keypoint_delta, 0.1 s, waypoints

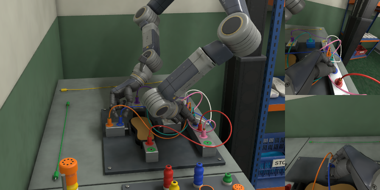R -78 507 1062, 2 75 -67, -100 5 4, 6, tips 15 33 125, 15 63 126, 7 44 74, -10 40 66, -22 39 60. L 179 528 1049, 71 70 11, 14 2 -99, 0, tips 13 -46 125, 17 -53 126, 6 -45 63, -11 -43 56, -22 -42 51. Base. Camera 593, 0 38 93, 100 0 0

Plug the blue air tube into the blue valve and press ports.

R500500500494501500506501500t500508498i501491498m500500499r500501499l500500500 L500500500500501500500501500t507460477i508539475m500500499r501500500l501501501 B501500500
